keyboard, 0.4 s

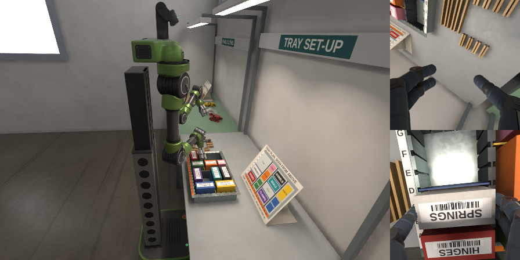R 72 836 1244, 17 99 1, 11 -1 -99, 112, tips 0 -65 145, 12 65 146, -12 65 147. L 98 657 1624, 39 84 -38, -29 50 82, 59, tips 0 39 145, 12 -38 147, -12 -38 146. Base. Camera 1791, 1 45 89, 100 -2 0

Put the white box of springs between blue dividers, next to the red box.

R> f1 z12 thumb 0 -11 -1 index 0 8 -1 middle 0 9 -1
